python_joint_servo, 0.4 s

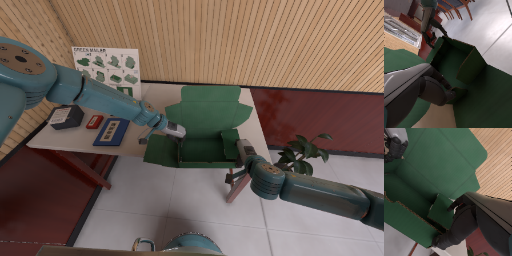R joints 45 48 -78 128 -10 -80 84, 453 -166 858, 34 0 -94, 94 -2 34, 52, tips 15 -1 124, 15 88 126, 6 44 74. L joints 108 19 -146 86 7 13 67, 523 85 838, 23 0 -97, -2 100 0, 0, tips 18 -41 123, 19 -53 124, 7 -45 62. Torso joints 305. Base. Head 3 49. Camera 146 4 1358, 66 3 -75, 5 -100 0
right.servo_j([0.780, 0.831, -1.353, 2.239, -0.181, -1.391, 1.474])
right.gripper.move(0.052)
right.move_thumb(0.015, -0.001, 0.124)
right.move_index(0.015, 0.088, 0.126)
right.move_middle(0.006, 0.044, 0.074)
left.servo_j([1.891, 0.327, -2.541, 1.506, 0.127, 0.219, 1.174])
left.gripper.move(0.000)
left.move_thumb(0.018, -0.041, 0.123)
left.move_index(0.019, -0.053, 0.124)
left.move_middle(0.007, -0.045, 0.062)
torso.move(0.305)
base.move(0.000, 0.000, 0.000)
head.move(0.050, 0.851)

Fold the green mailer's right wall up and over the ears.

right.servo_j([0.771, 0.820, -1.355, 2.192, -0.181, -1.355, 1.480])
right.move_thumb(0.015, 0.000, 0.124)
right.move_index(0.015, 0.092, 0.126)
left.servo_j([1.882, 0.323, -2.541, 1.491, 0.127, 0.224, 1.174])
left.move_thumb(0.023, -0.057, 0.116)
left.move_index(0.020, -0.035, 0.115)
head.move(0.049, 0.850)
